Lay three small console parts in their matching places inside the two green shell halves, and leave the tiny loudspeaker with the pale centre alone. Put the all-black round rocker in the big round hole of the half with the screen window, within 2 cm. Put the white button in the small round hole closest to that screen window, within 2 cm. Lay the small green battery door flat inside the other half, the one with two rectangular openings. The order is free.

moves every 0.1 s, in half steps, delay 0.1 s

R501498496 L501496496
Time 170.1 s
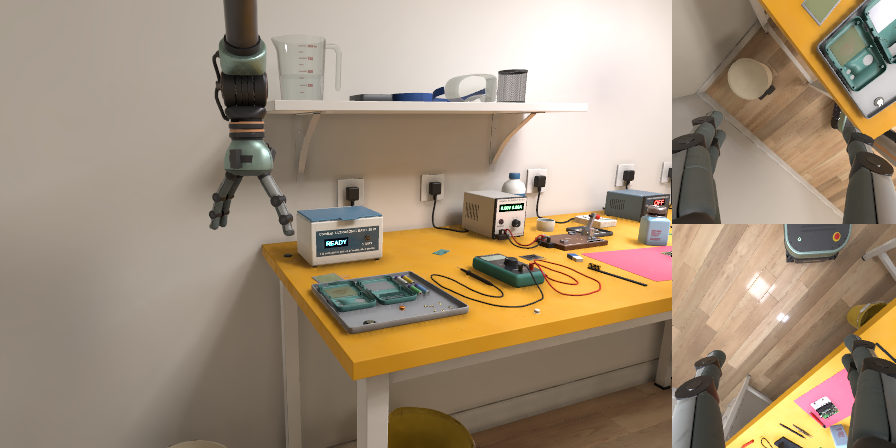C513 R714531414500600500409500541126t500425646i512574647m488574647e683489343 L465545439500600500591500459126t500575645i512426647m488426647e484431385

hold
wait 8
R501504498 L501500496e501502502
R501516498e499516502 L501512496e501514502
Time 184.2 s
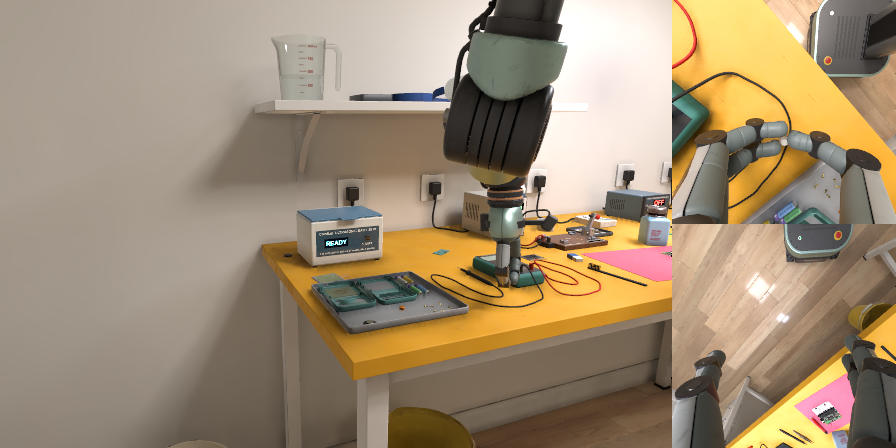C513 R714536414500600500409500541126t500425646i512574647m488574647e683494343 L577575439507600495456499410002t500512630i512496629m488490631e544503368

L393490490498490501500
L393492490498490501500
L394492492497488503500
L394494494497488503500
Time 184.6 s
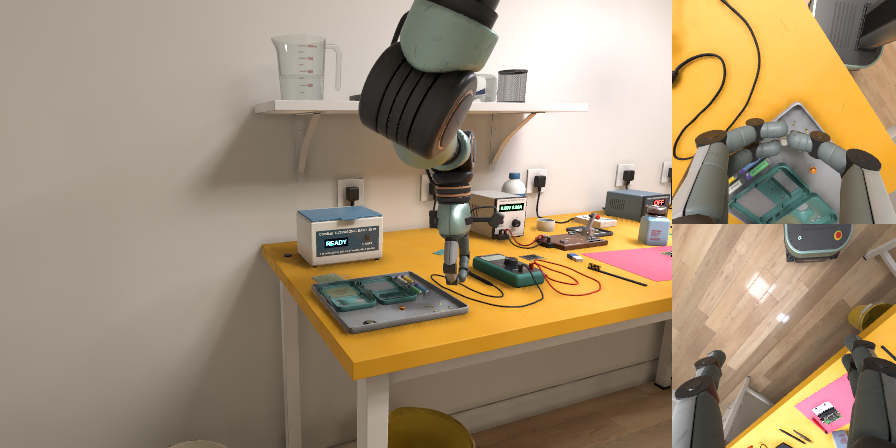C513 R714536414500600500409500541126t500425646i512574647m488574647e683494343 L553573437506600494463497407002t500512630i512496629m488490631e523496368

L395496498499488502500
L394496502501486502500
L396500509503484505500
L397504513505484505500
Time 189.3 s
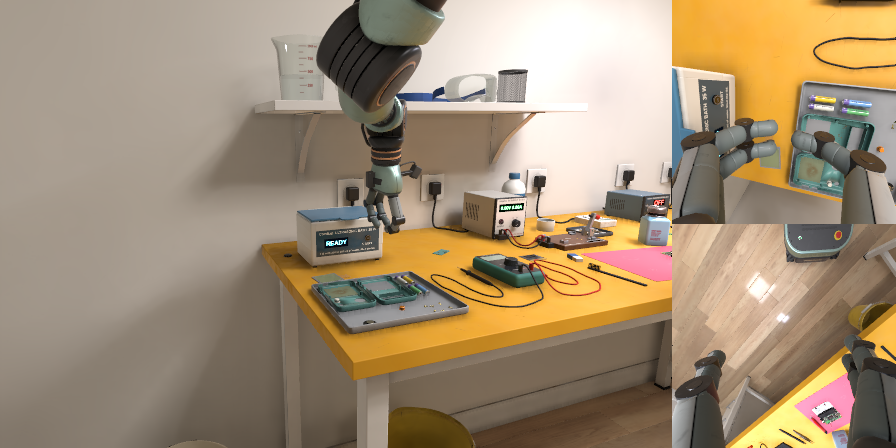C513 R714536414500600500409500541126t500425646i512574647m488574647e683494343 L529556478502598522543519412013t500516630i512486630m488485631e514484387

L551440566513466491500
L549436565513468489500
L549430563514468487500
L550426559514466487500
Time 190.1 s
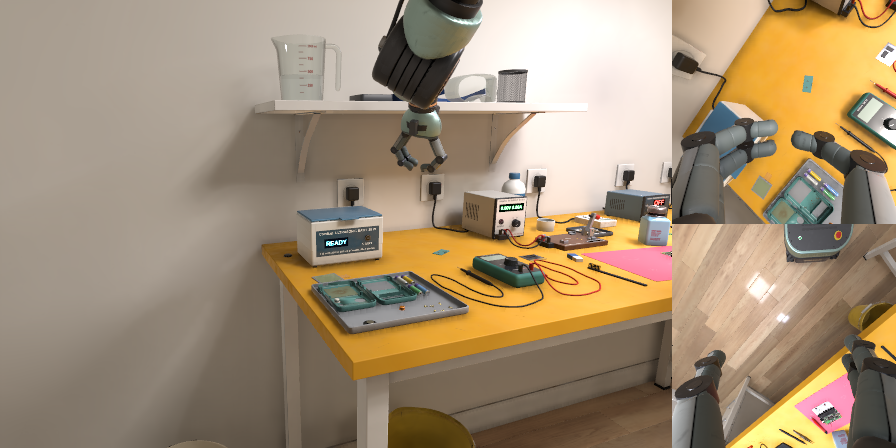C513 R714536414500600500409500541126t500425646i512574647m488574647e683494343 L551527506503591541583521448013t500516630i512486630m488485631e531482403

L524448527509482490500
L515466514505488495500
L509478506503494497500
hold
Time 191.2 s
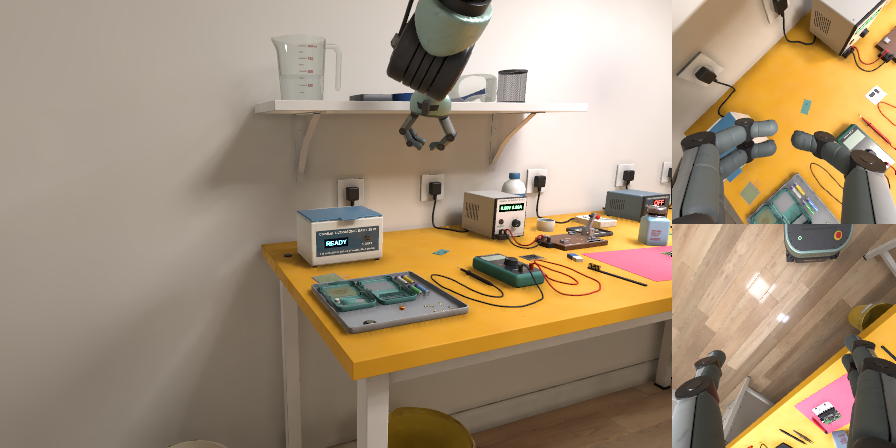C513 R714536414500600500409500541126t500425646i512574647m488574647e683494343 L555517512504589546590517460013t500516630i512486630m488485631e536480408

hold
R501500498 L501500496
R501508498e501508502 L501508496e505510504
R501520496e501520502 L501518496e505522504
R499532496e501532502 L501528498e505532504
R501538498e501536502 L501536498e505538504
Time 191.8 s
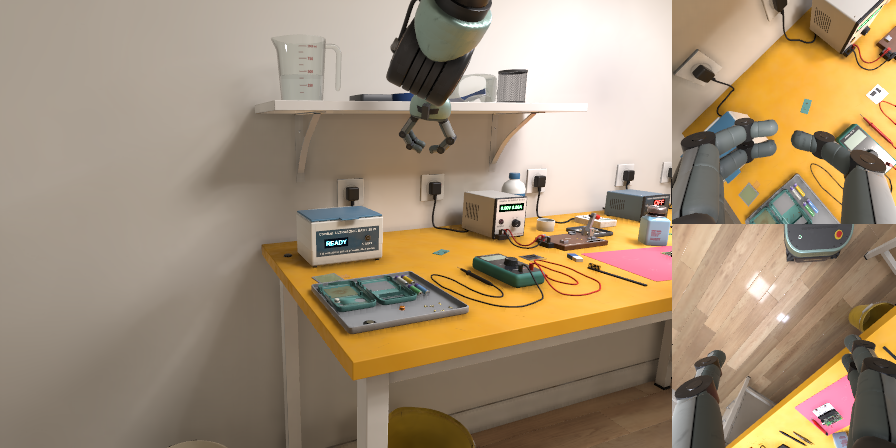C513 R714539414500600500409500541126t500425646i512574647m488574647e683497343 L555520512504589546590517460013t500516630i512486630m488485631e536482408

R501548498e501540502 L499548498e506542502
R501550498e501540502 L499550496e506544500
R501542498e501538502 L501540496e506540502
R501538496e501540502 L501538496e505540504
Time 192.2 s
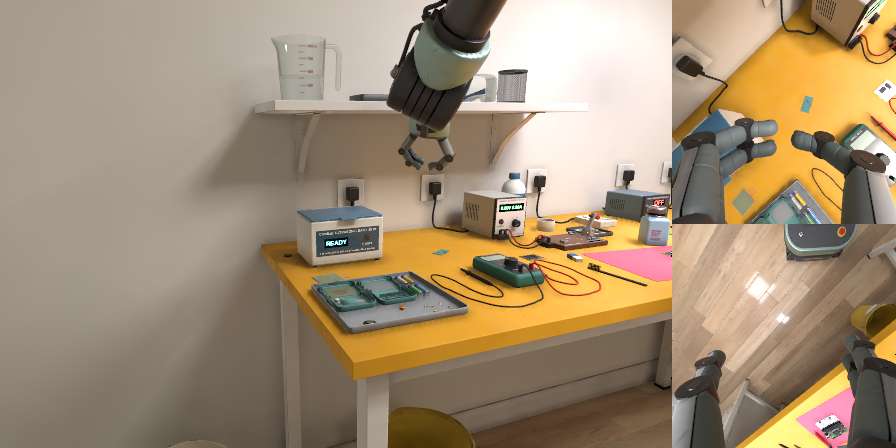C513 R714549414500600500409500541126t500425646i512574647m488574647e683505343 L555530512504589546590517460013t500516630i512486630m488485631e536491408

R501538496e501540502 L501538498e505540504
R501536498e501538502 L501536498e505540504
R501538498e501538504 L501536496e505540504
R501540498e501538502 L501538496e504540501
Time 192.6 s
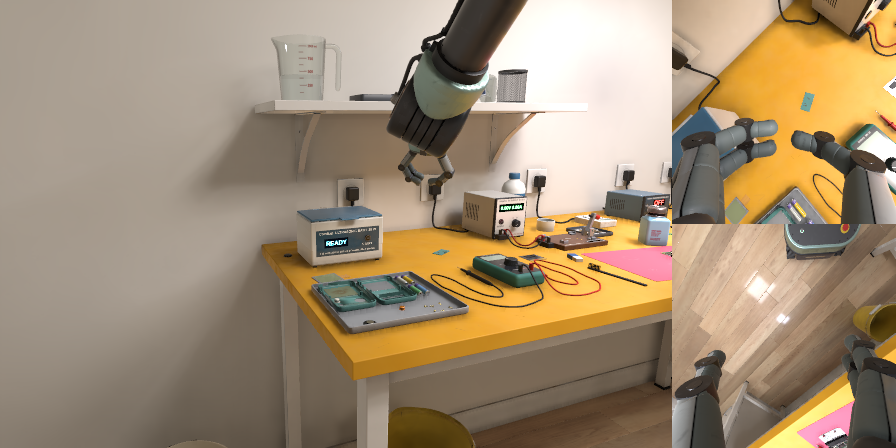C513 R714558414500600500409500541126t500425646i512574647m488574647e683514342 L555539512504589546590517460013t500516630i512486630m488485631e536500408

R499538498e501538502 L499536496e503538503
R499536498e501538502 L499536498e505538504
R501538498e501538502 L501536498e505538504
R501540496e501538502 L501538498e505540504
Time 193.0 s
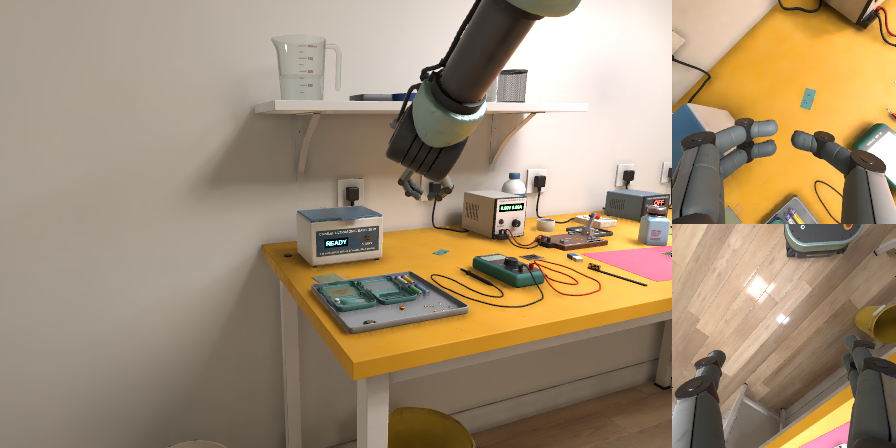C513 R714567414500600500409500541126t500425646i512574647m488574647e683523342 L555548512504589546590517460013t500516630i512486630m488485631e536509408

R501536496e501538502 L501536496e503540503
R501538498e501538502 L501536496e503540503
R501538498e501538504 L501536498e505540504
R501536498e501538502 L501534498e505538504
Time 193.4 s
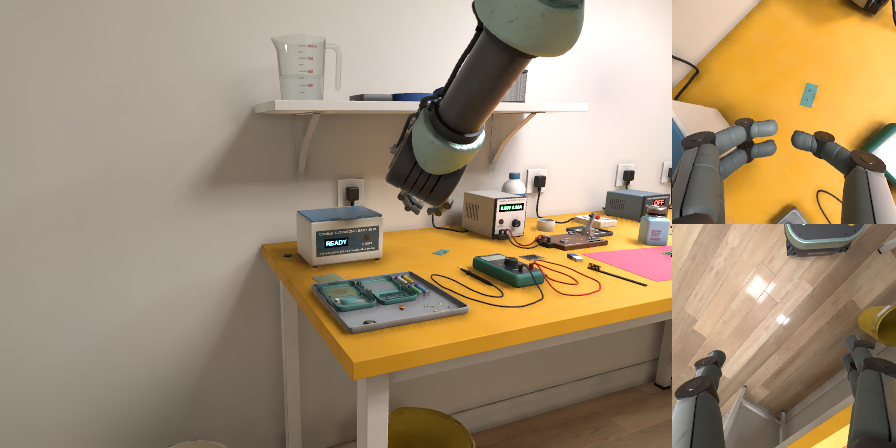C513 R714576414500600500409500541126t500425646i512574647m488574647e683532342 L555557512504589546590517460013t500516630i512486630m488485631e536518408

R501536498e501538502 L501536496e503540503
R501534498e501538504 L499532496e503540503
R501524498e503536505 L499522498e503536505
R501514498e503524505 L501512498e503522505
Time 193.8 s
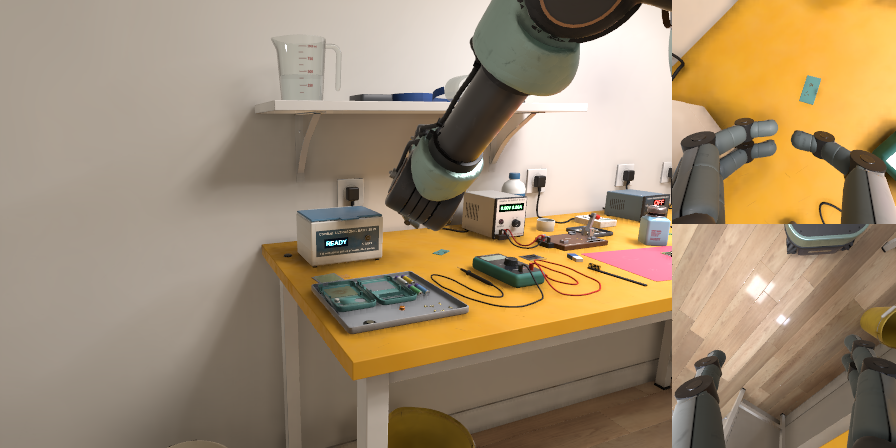C513 R714584414500600500409500541126t500425646i512574647m488574647e683541343 L555565512504589546590517460013t500516630i512486630m488485631e536527408

L501502498
hold
hold
hold
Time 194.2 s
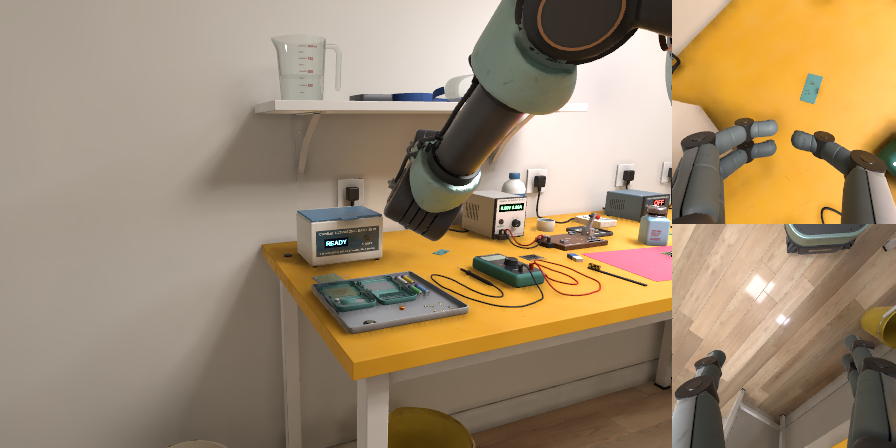C513 R714586414500600500409500541126t500425646i512574647m488574647e683544343 L555566512504589546590517460013t500516630i512486630m488485631e536530408

hold
L508504508502494499500t500501499i500498500m500499500
L515508521504488493500
L522512533507484489500t500501500
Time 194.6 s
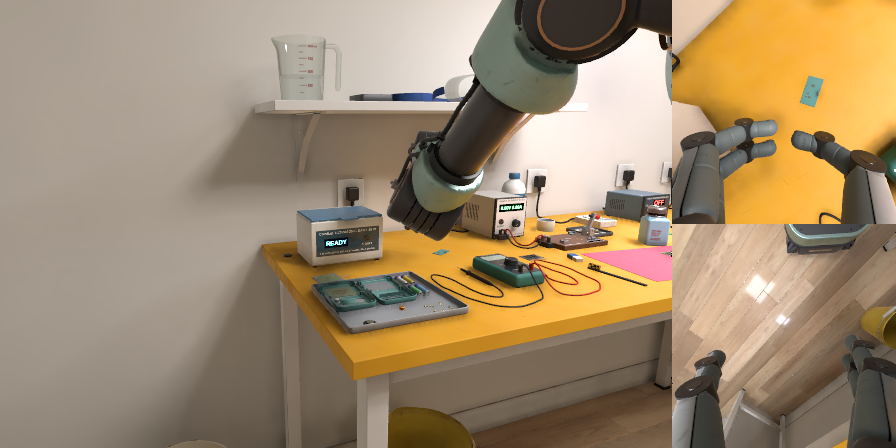C513 R714586414500600500409500541126t500425646i512574647m488574647e683544343 L556567513503588547591517463013t500516629i512485630m488485631e537530409

L531516539509480488500m500499500
L544516545510476486500
L551514547513474483500
L557514542512478485500
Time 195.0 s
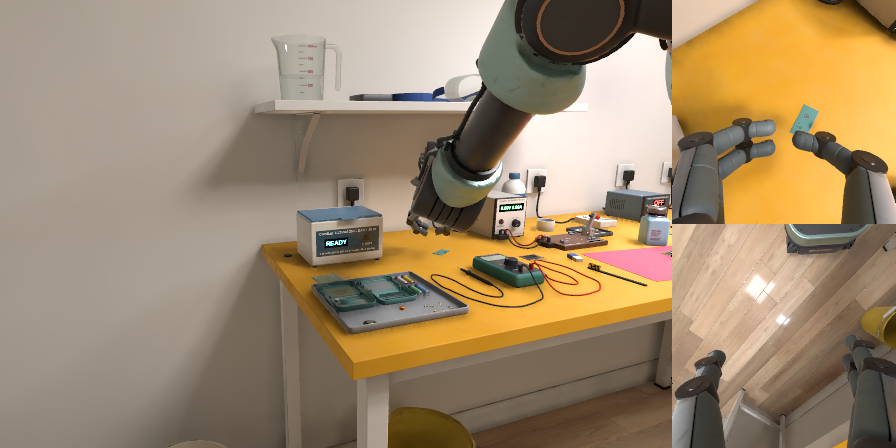C513 R714586414500600500409500541126t500425646i512574647m488574647e683544343 L564571523504585553597508479015t500517630i512484630m488484631e546528413

L555514534510482486500
L544514522509488490500
L530514512506492493500
L514508504
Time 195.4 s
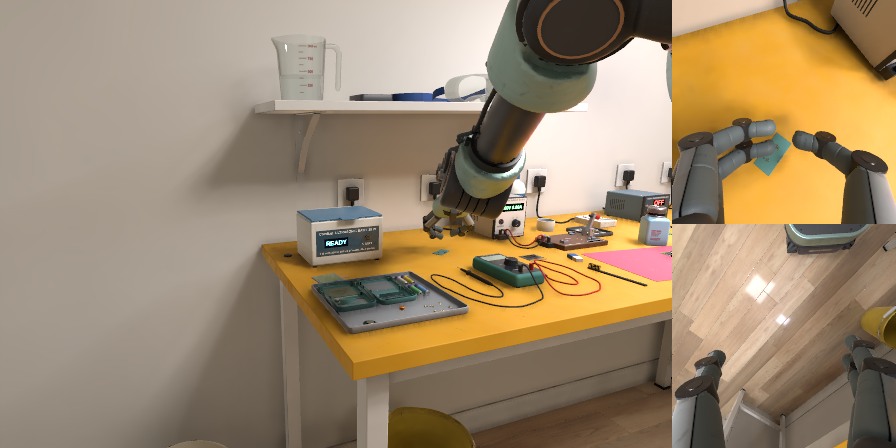C513 R714586414500600500409500541126t500425646i512574647m488574647e683544343 L574575530505580559600501491015t500517630i512484630m488484631e557525417

hold
hold
hold
L499502496
L498506493
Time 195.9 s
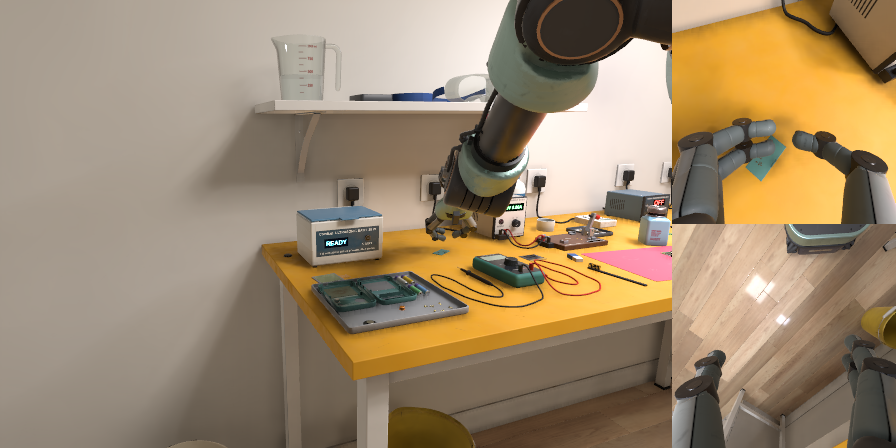C513 R714586414500600500409500541126t500425646i512574647m488574647e683544343 L575576531505580560600500492015t500517630i512484630m488484631e558524417

L498506491
L498506491
L498506493502500501500
L498506493
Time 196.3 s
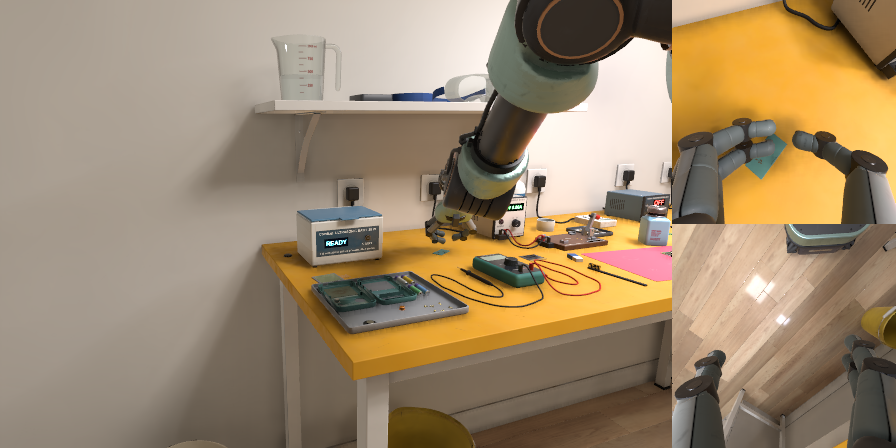C513 R714586414500600500409500541126t500425646i512574647m488574647e683544343 L575578530505580560600500492015t500517630i512484630m488484631e558525416

L498506493
L498506493
L500506494
L499506496
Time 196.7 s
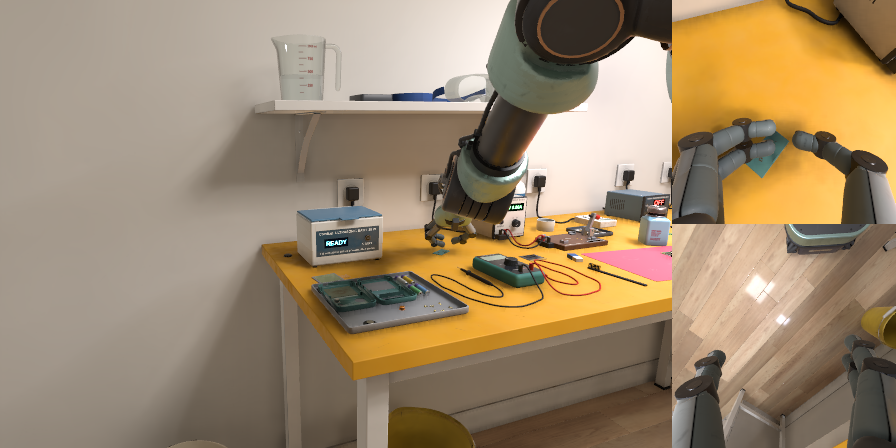C513 R714586414500600500409500541126t500425646i512574647m488574647e683544343 L575580529505580560600500492015t500517630i512484630m488484631e557527415

L501506496
L501506498
L501506498
L501504496
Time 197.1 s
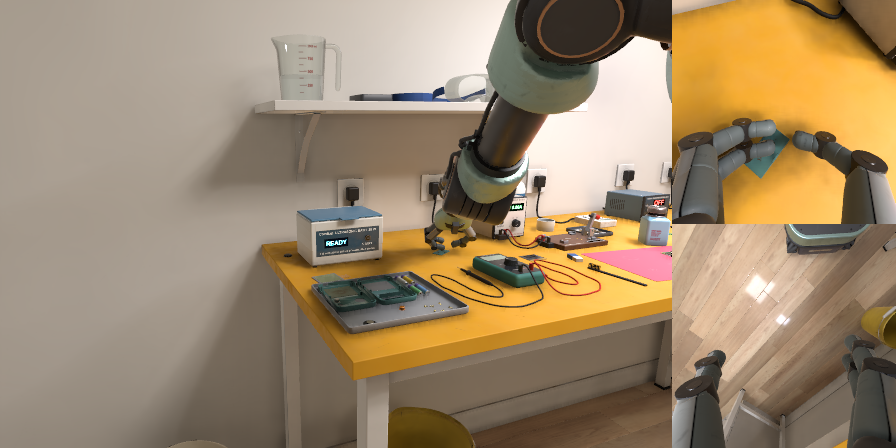C513 R714586414500600500409500541126t500425646i512574647m488574647e683544343 L575582529505580560600500492015t500517630i512484630m488484631e558527415

hold
L499502496
hold
L501498498
Lm500499502
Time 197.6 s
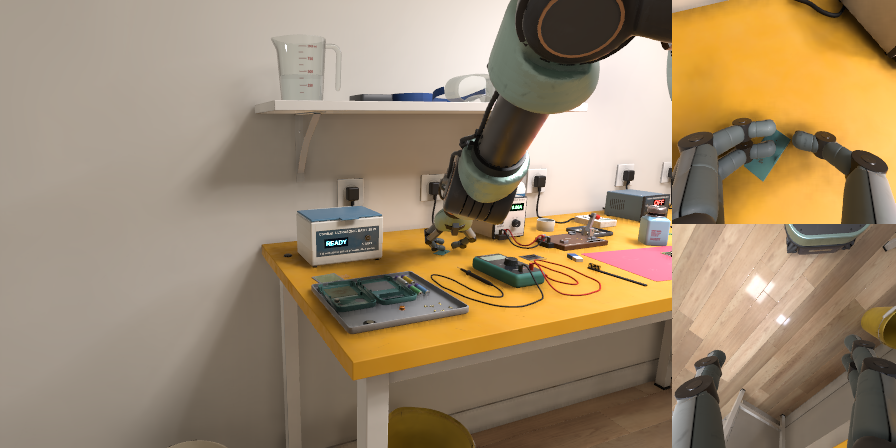C513 R714586414500600500409500541126t500425646i512574647m488574647e683544343 L575582529505580560600500492015t500517630i512484630m488485630e558527415

hold
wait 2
L499498498m500498501
L497500495
L491500487496500499500
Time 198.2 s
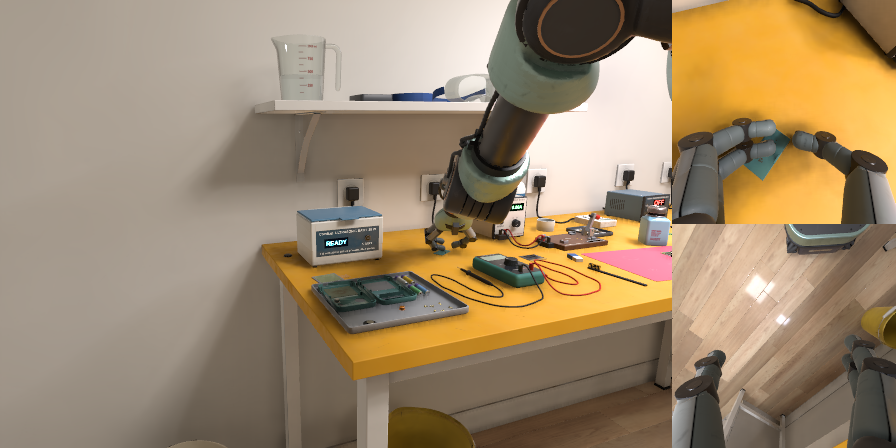C513 R714586414500600500409500541126t500425646i512574647m488574647e683544343 L575582529505580560600500492015t500517630i512484630m488485630e558526416

L485500477492498500500
L479502471489496501500
L475502468487496501500m500498502
L475502464485496500500
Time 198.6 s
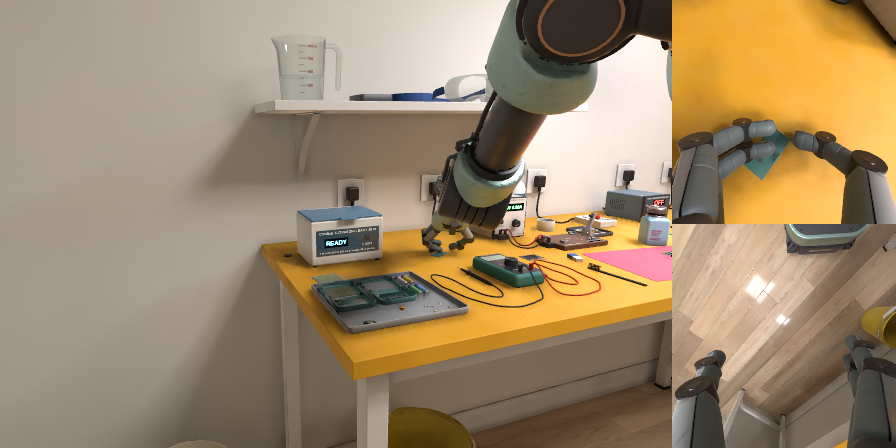C513 R714586414500600500409500541126t500425646i512574647m488574647e683544343 L571582524504583555600500493015t500517630i512484630m488484630e555528414

L473502462484496500500
L472502459483496502500
L469502461483494502500
L470502459484494500500
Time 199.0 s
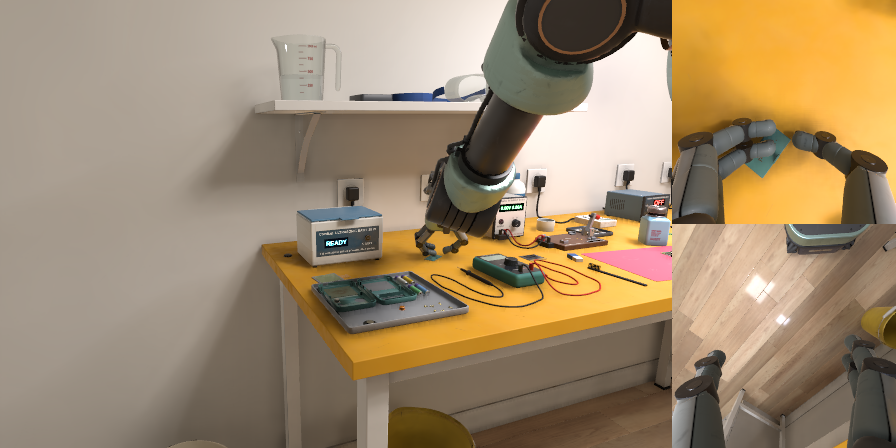C513 R714586414500600500409500541126t500425646i512574647m488574647e683544343 L567583518502588547600500496015t500517630i512484630m488484630e551530412

L472502459484496500500
L472502459484496500500m500497502
L471502461485494500500
L475502464487496501500
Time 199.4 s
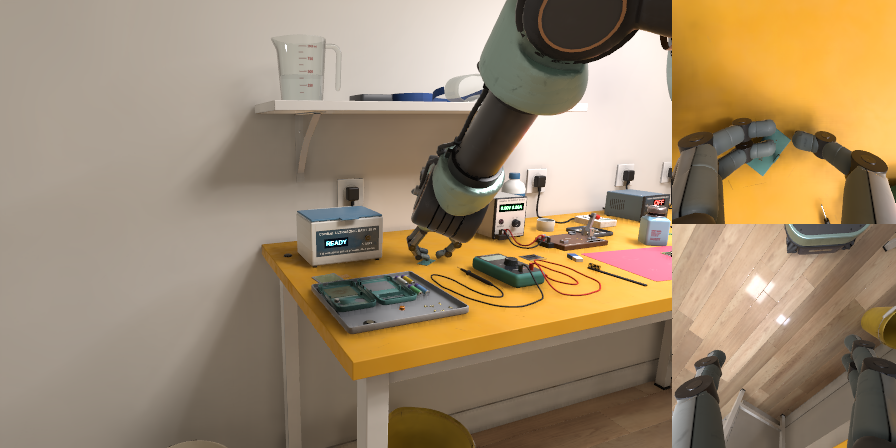C513 R714586414500600500409500541126t500425646i512574647m488574647e683544343 L560583508500594535600500500015t500517630i512484630m488484631e546531410

L476502467488496499500
L479502470488496499500
L482502474490496499500
hold
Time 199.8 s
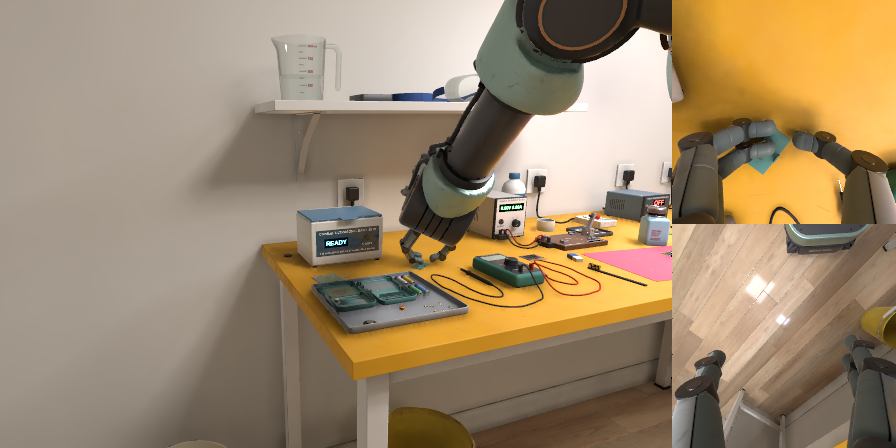C513 R714586414500600500409500541126t500425646i512574647m488574647e683544343 L555583502499596527600500503015t500517630i512484630m488484631e541532408

L495500495
L499500498
Lm500497502
L501496498t500505500i500495500m500492502
L501490498t500506500i500494500m500489502
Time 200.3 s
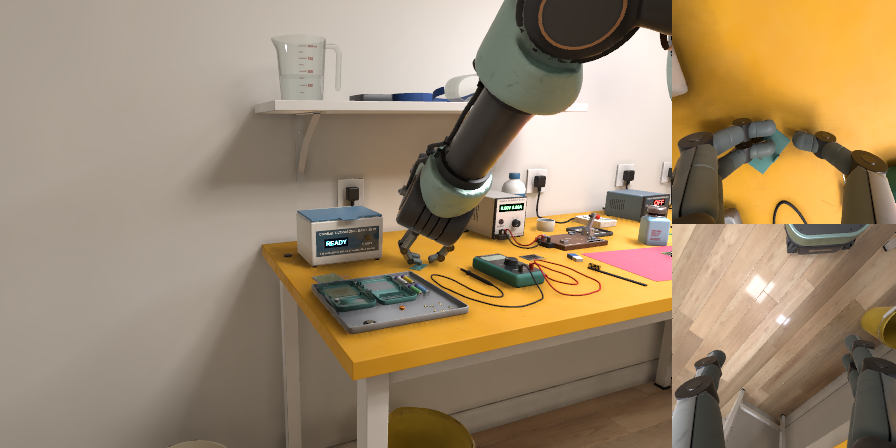C513 R714586414500600500409500541126t500425646i512574647m488574647e683544343 L554584501499597525600500504015t500517630i512484630m488484631e540532408

L499484498500502500500m500489501
L499478498498506501500m500495500
L497476497495514503500m500502499
L495482496492524506500
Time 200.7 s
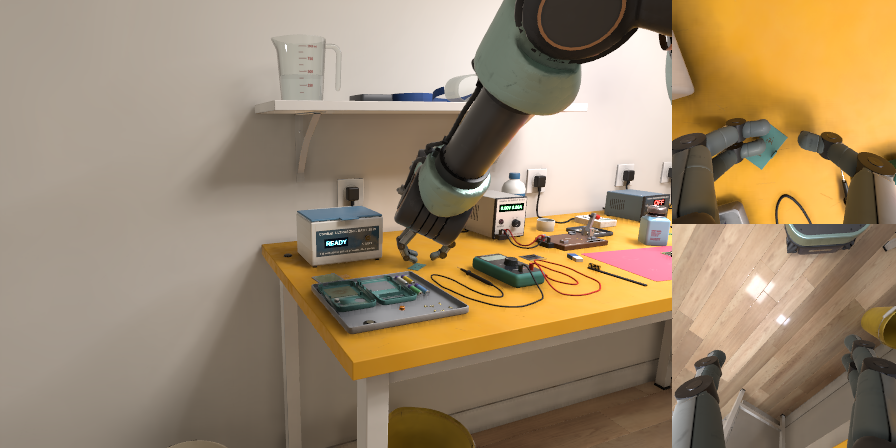C513 R714586414500600500409500541126t500425646i512574647m488574647e683544343 L554581500499597524600500502029t500522630i512479631m488474632e539531408

L495490495490530508500m500504499
L495492495488532507500
L495494495488534505500
L496494493488534505500
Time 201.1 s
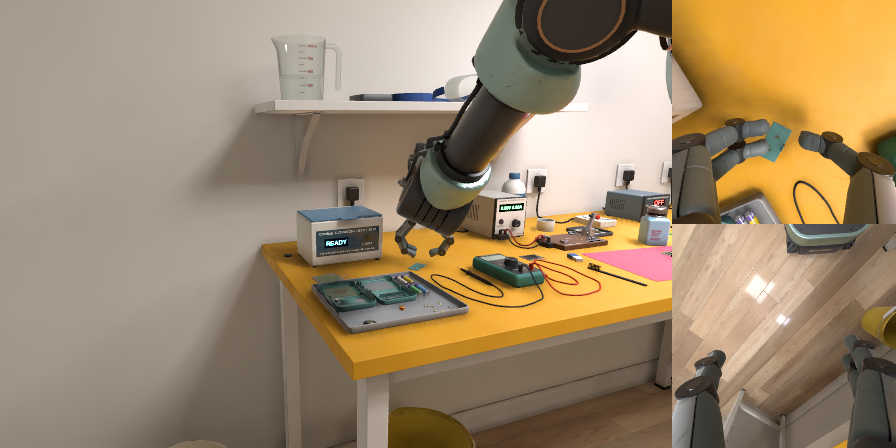C513 R714586414500600500409500541126t500425646i512574647m488574647e683544343 L553579500499599517598504481028t500523630i512478631m488477631e541528411

L494496492488534505500
L496496491487534503500
L498496491487532501500
L500496492489530501500
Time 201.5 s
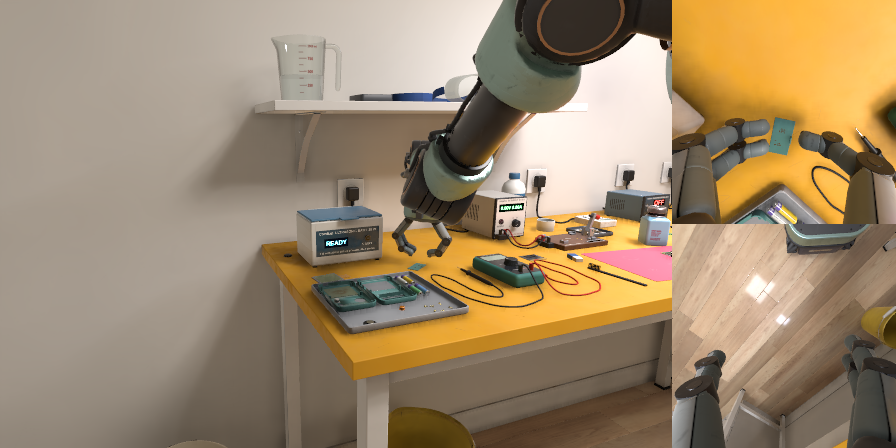C513 R714586414500600500409500541126t500425646i512574647m488574647e683544343 L552579498499600508590504456028t500523630i512478631m488478631e542525415

L500498492492526500500
L498498491494518500500
L498498493496512501500
hold
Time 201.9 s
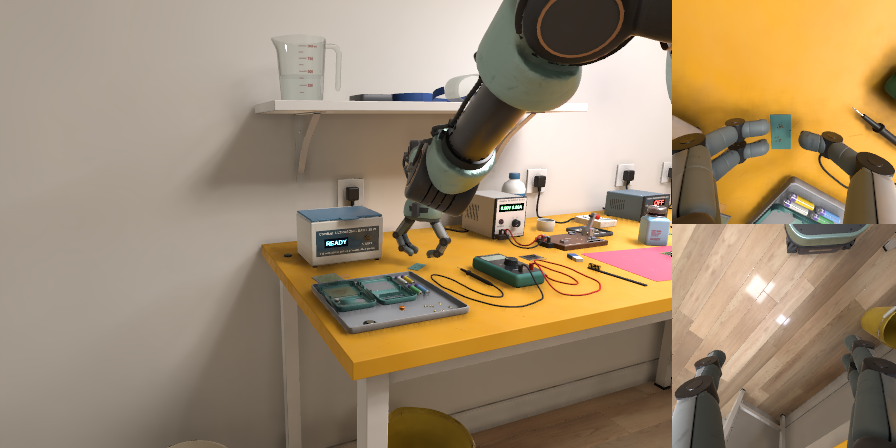C513 R714586414500600500409500541126t500425646i512574647m488574647e683544343 L552579497500600501579501439028t500523630i512478631m488478631e544523417

L501498498500502500500
hold
hold
hold
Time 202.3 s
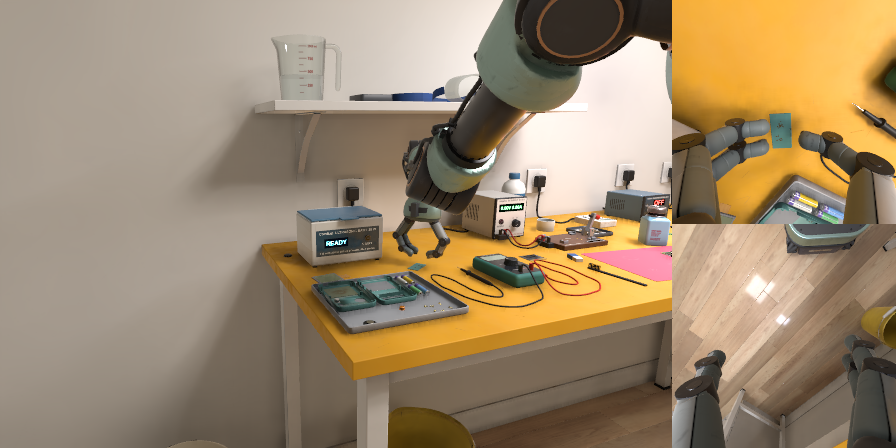C513 R714586414500600500409500541126t500425646i512574647m488574647e683544343 L551579497500600500577500437028t500523630i512478631m488478631e544522417

L497502495500496500500
L496506493500494500500
L494506492500492500500
L495504495500492500500
L495506495500494500500
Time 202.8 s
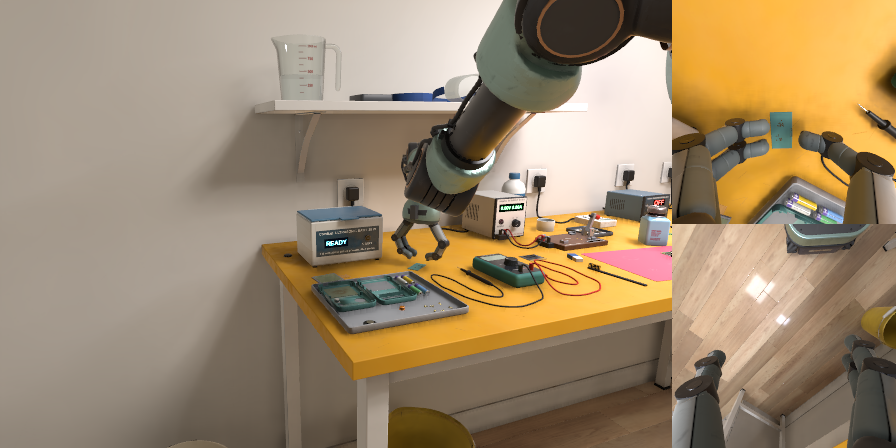C513 R714586414500600500409500541126t500425646i512574647m488574647e683544343 L551580496500600500580500440028t500523630i512478631m488478631e544523417

L496506493502494501500
L496506493502492501500
L495506495500494500500
L497506495
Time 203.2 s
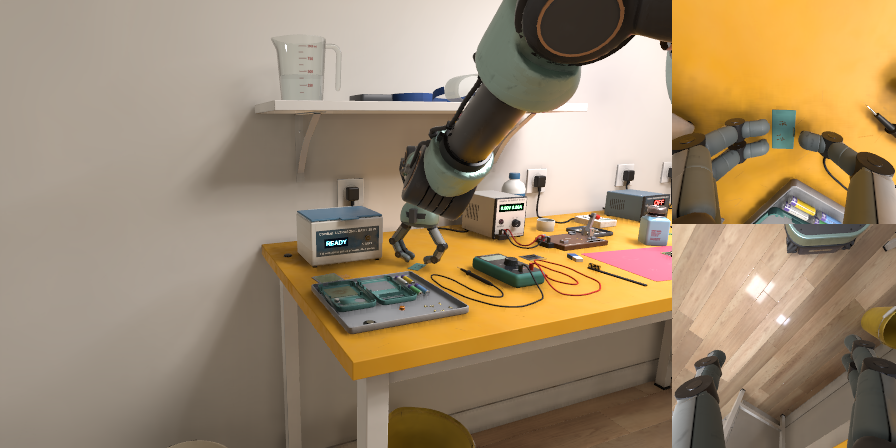C513 R714586414500600500409500541126t500425646i512574647m488574647e683544343 L549582495500600500583500444028t500523630i512478631m488478631e543524416

L501506496
L501506498
L501506498
L501506496
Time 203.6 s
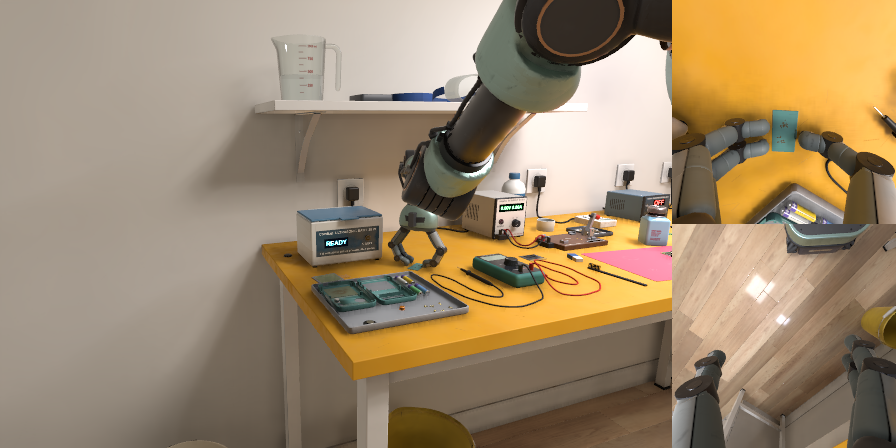C513 R714586414500600500409500541126t500425646i512574647m488574647e683544343 L549584495500600500584500445028t500523630i512478631m488478631e543524416

L501504496
L501496496
hold
hold
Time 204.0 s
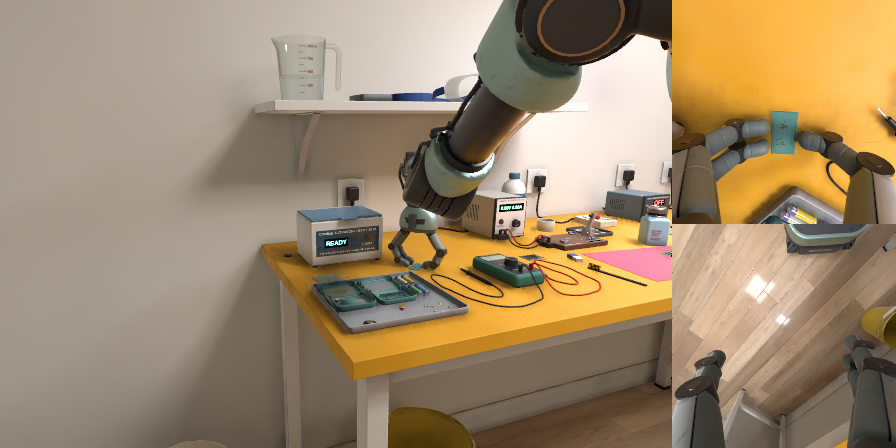C513 R714586414500600500409500541126t500425646i512574647m488574647e683544343 L549585495500600500583500445027t500523630i512478631m488478631e543524416

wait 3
L501498498t500499500i500502500m500502500
Lt500496500i500505500m500505500
Lm500505500
Lt500496500i500505500m500505500
Lt500499500i500502500m500505500
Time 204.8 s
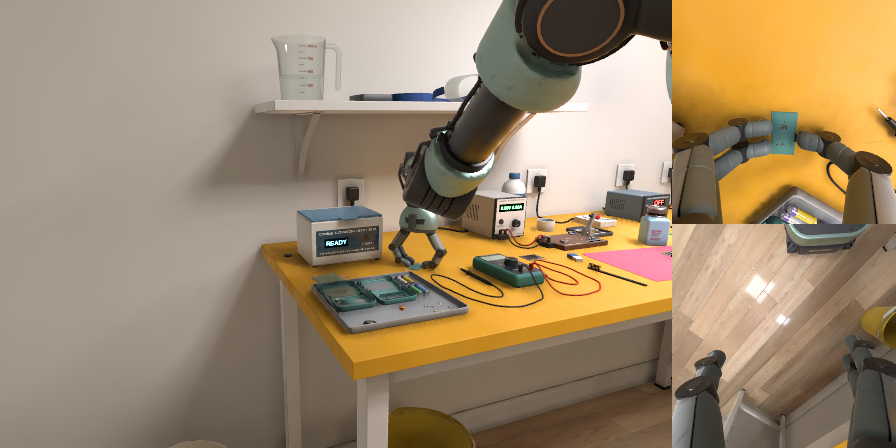C513 R714586414500600500409500541126t500425646i512574647m488574647e683544343 L549585495500600500583500445022t500520630i512482631m488481631e543524416

L501500498t500500499i500501499m500501499
Lt500498498i500502498m500502498
L501500496
Lt500496499i500503499m500503499
